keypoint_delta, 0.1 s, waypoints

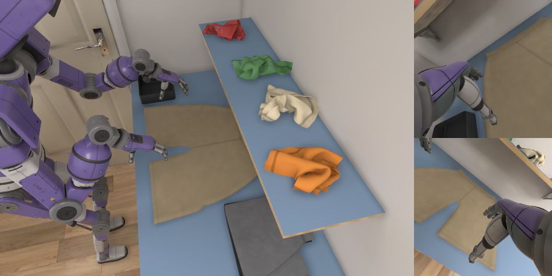R -234 768 569, 0 100 0, 96 0 28, 96, tips 15 -12 123, 21 106 124, 4 106 125, -13 107 122. L -176 805 946, 0 100 0, -96 0 -28, 96, tips 15 12 123, 21 -106 124, 4 -106 125, -13 -107 122. Base. Camera 1700, -2 76 65, 100 3 0

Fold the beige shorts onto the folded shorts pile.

hold
